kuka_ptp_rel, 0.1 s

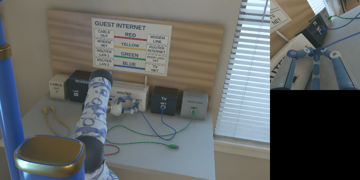R joints -5 68 18 82 -111 87 -58, 691 -61 56, 52 -85 -12, -40 -11 -91, 6, tips 0 -15 146, 7 7 144, -3 8 143. Torso joints 506. Base. Camera -609 -237 848, 87 12 -47, 16 -99 4

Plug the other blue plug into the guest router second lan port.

PTP_REL {A1 -0.01, A2 0.24, A3 -0.07, A4 -0.41, A5 -0.04, A6 -0.14, A7 -0.14}
GRIP(3.6)
